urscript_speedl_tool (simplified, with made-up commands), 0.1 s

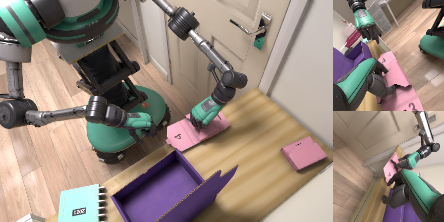R -131 726 373, 18 92 -34, 86 2 52, 18, tips 15 24 124, 15 70 125, 6 43 74, -10 41 66, -21 39 60. L 61 761 448, 0 100 0, 90 0 44, 18, tips 15 -21 124, 15 -65 125, 7 -44 67, -10 -41 59, -22 -41 53. Base. Camera 792, -7 83 55, 100 9 0

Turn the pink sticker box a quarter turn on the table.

right: speedl(in_tool([0.000, 0.000, 0.000, 0.00, 0.00, 0.00]), a=5)
right: rq_move(208)
right: set_thumb([0.000, 0.000, 0.000])
right: set_index([0.000, 0.000, 0.000])
right: set_middle([0.000, 0.000, 0.000])
right: set_ring([0.000, 0.000, 0.000])
right: set_little([0.000, 0.000, 0.000])
left: speedl(in_tool([-0.020, -0.112, 0.008, 0.01, 0.00, 0.15]), a=5)
left: rq_move(246)
left: set_thumb([0.000, 0.000, 0.000])
left: set_index([0.000, 0.000, 0.000])
left: set_middle([0.000, 0.000, 0.000])
left: set_ring([0.000, 0.000, 0.000])
left: set_little([0.000, 0.000, 0.000])
set_base([0.000, 0.000, 0.00])
